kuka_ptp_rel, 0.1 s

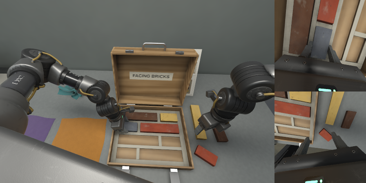R joints 98 28 -111 125 -72 -4 149, 415 -189 182, 0 0 -100, 60 -80 0, 74. L joints 73 39 -115 119 -41 -27 80, 384 166 31, 8 -32 -94, -97 -25 0, 50. Torso joints 858. Base. Head 17 52. Camera 123 22 707, 59 18 -78, 30 -96 0

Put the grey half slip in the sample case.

L: PTP_REL {A1 -0.07, A2 -0.09, A3 -0.01, A4 -0.16, A5 -0.01, A6 0.05, A7 -0.02}
L: GRIP(59.5)
